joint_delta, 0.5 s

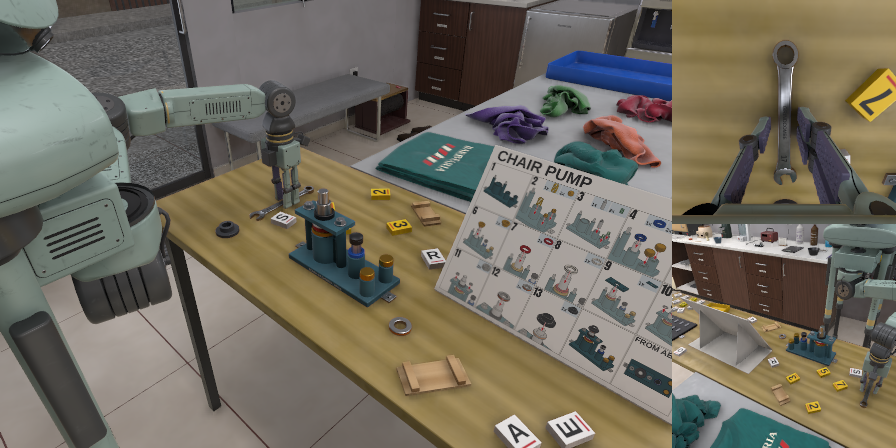R joints -74 105 95 92 75 85 -17, 708 256 20, -1 0 -100, 1 -100 0, 34. Torso joints 578. Base. Camera 83 -575 598, 58 61 -54, 71 -70 -2

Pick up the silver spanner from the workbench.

R497498498503500496500475 B500500500
